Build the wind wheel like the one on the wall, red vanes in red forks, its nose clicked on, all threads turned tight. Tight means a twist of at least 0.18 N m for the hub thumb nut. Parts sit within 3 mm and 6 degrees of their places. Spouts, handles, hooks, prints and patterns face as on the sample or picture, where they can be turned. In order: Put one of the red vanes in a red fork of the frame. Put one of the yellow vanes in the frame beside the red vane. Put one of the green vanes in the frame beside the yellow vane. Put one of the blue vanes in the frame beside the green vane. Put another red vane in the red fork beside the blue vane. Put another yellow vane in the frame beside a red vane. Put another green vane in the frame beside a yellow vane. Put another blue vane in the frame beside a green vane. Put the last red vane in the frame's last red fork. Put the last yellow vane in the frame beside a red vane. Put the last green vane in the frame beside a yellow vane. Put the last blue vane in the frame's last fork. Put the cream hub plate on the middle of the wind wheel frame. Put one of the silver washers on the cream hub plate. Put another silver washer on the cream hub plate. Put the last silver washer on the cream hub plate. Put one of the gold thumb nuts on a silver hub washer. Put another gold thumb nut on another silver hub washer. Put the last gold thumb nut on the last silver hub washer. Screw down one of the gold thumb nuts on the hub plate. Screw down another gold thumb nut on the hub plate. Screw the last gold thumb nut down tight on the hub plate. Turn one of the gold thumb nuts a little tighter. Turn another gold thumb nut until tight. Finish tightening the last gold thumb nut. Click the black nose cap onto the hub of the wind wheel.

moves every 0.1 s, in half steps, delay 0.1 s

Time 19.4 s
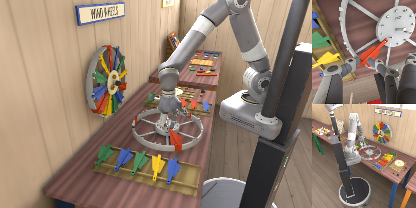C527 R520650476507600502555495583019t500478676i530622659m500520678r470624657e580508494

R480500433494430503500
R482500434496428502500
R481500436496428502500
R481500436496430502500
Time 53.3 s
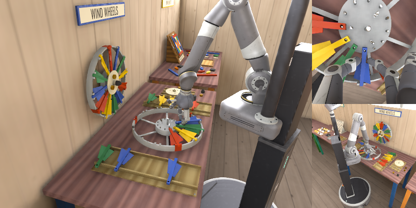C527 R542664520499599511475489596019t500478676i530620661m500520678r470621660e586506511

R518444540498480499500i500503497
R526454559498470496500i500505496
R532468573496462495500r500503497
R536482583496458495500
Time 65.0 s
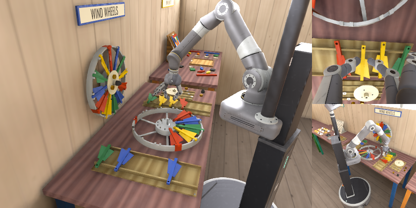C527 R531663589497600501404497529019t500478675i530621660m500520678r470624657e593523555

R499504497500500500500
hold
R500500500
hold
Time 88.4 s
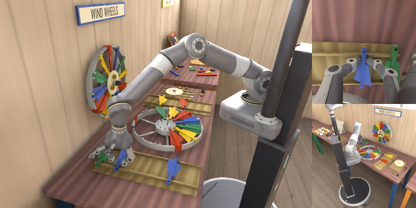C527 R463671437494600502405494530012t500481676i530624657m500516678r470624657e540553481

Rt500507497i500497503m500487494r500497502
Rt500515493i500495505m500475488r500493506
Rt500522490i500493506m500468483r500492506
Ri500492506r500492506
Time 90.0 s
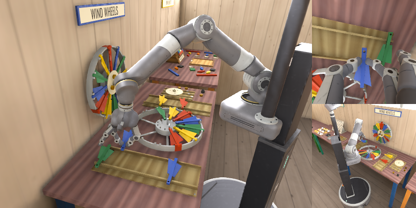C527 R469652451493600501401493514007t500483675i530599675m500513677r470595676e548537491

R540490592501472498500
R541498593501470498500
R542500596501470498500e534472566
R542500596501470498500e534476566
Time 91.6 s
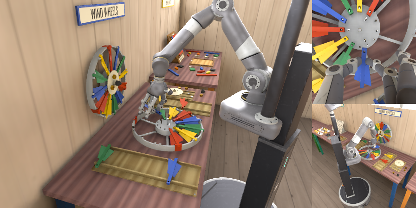C527 R505655530494600497426494433007t500483675i530597676m500513677r470595676e581519540

R502532508
R501518503
hold
hold
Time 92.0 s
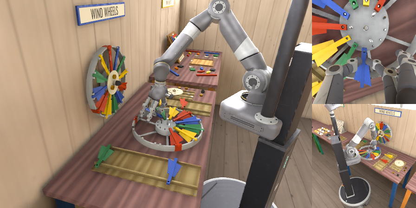C527 R506661532494600498427494432007t500483675i530597676m500513677r470595676e579522542

hold
hold
hold
R500504500
R500508500500498500500
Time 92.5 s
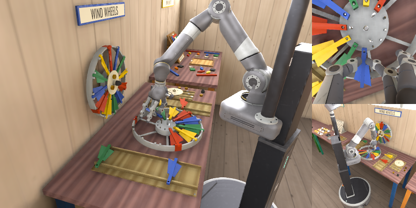C527 R506661531494600498427494432007t500483675i530597676m500513677r470595676e579522542

R498512499
R498514499
R500514500
R500514500
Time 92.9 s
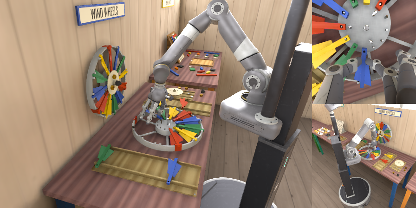C527 R506664531494600498427494431007t500483675i530597676m500513677r470595676e577523542

R500512500
R500508500
hold
hold
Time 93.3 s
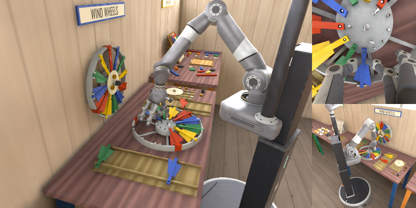C527 R506667531494600498428494431007t500483675i530597676m500513677r470595676e576524543

hold
Rt500511496m500484494
Rt500501500m500499500
Rt500498500m500501500
R501500498t500497499m500502499
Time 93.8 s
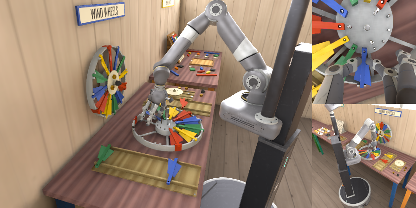C527 R506666531494600498428494431010t500482675i530597676m500515678r470595676e576524543

Rt500497499m500502499
Rt500498500
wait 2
R500498500
Ri500502499m500501500r500502499
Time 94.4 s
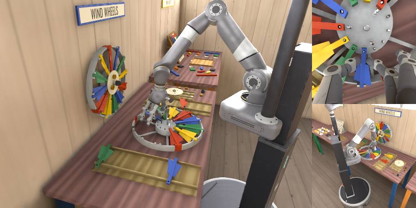C527 R506667531494600498428494431015t500478675i530597676m500517677r470595676e576524543

Ri500514492m500503500r500515492
Ri500517490m500503501r500520489
Ri500516490r500520488
Rt500499501i500512491r500515489
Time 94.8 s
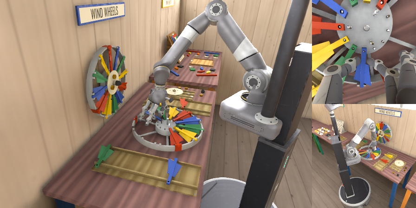C527 R506666531494600498428494431018t500478675i530608670m500519677r470607670e576524543

Ri500509493m500501500r500509492
R502492501
R502480501i500505496r500505496
R506464506500504500500i500505496r500508493
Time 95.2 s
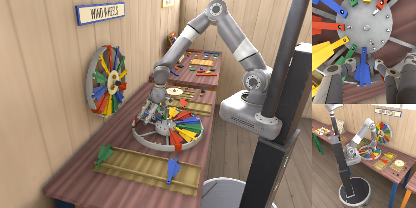C527 R506666531494600498428494431020t500477676i530620661m500520678r470619662e576524543

R514450512500508500500
R525444528498516499500r500504497
R540450546499524497500i500502498
R551462559499532497500
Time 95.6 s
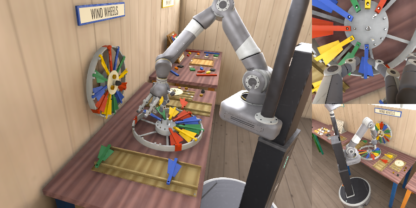C527 R509656535493600498423494437020t500477676i530623659m500520678r470625657e584518541

R561480567499538497500
R565494572499540497500i500503497
R566500574498540496500
R566500574499540497500
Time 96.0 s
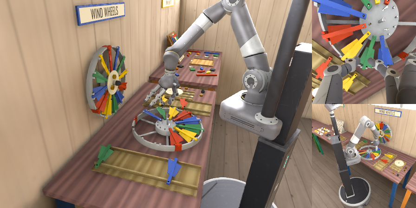C527 R524650551495600499407495464020t500477676i530622659m500521678r470625657e597511540

R567500575499540497500e539492508
R566502574499540497500e534496513
R564508574501540498500
R558520568501538498500
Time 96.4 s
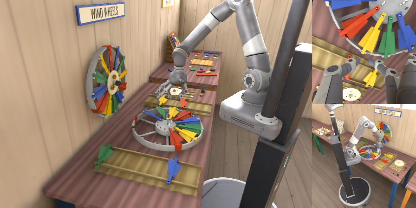C527 R537650566496600499401496491020t500477676i530622659m500521678r470625657e604510541

R552538558501532498500
R540548546501524498500
R525550528500516500500
R513540514500508500500
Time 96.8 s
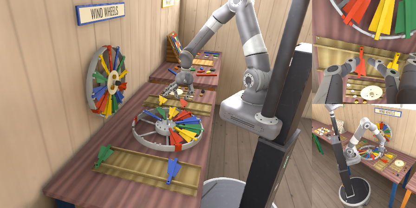C527 R549659580496600500402496517020t500477676i530622659m500520678r470625657e605514549

R504528505
R500518500
hold
hold
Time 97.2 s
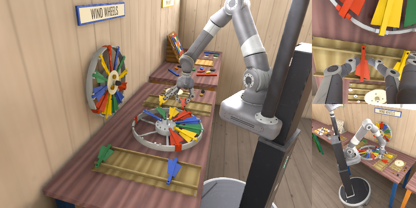C527 R550665581496600500402497519020t500477676i530622659m500520678r470625657e603516551

hold
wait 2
R500504500
R500510500
R500514500
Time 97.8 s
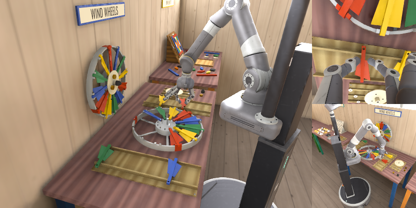C527 R550665581497600500402497519020t500477676i530622659m500520678r470625657e603516551

R500516500
R500516500
R502512501
R503506506
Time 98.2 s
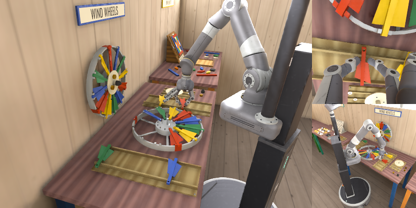C527 R550669581497600500402497519020t500477676i530622659m500520678r470625657e601518553

R503502511
R502500513
R502498513
R500498504
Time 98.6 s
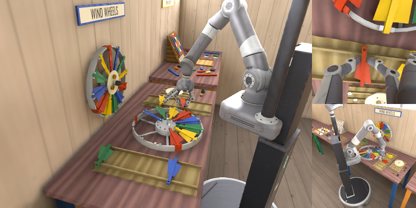C527 R551670583497600500402497519020t500477676i530622659m500520678r470625657e601519554

R498502496
R499506495
R499508497
R500506500
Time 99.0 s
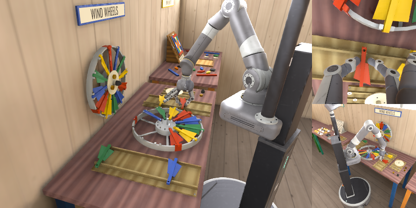C527 R551670583497600500402497519020t500477676i530622659m500520678r470625657e601519554

R500506500
hold
hold
hold
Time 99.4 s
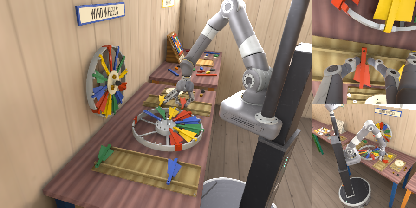C527 R551671583497600500402496519020t500477676i530622659m500520678r470625657e600520555

Rt500506500i500502498m500495500
hold
hold
Rt500506500i500503497m500495500
Rt500504498m500494498r500499501
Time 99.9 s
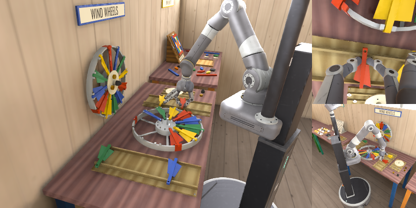C527 R551671583497600500402496519012t500482676i530621660m500517678r470625657e600520555

Rt500512495i500500499m500481492r500494505
Rt500519490i500497503m500470484r500493506
Rt500521489i500494505m500467482r500492506
Rt500522490i500494505r500492506
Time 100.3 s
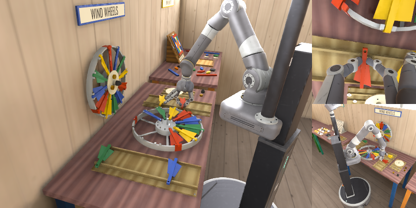C527 R551671583497600500402496519008t500484675i530618663m500515678r470620661e600520555

Rt500521490i500493505r500492506
Ri500494504m500467482r500492505
R500498500i500496503r500492505
R500490500i500495503r500492505
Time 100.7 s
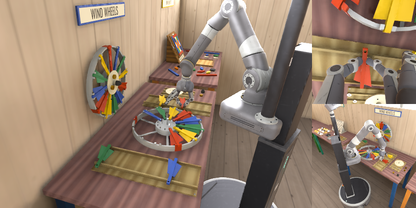C527 R551671583497600500402497519007t500485675i530610669m500515677r470609668e600520555

R500480500r500492505
R496466495500496500500i500498501r500492505
R487450483500490500500i500497501r500493504
R474438469501480498500i500496502
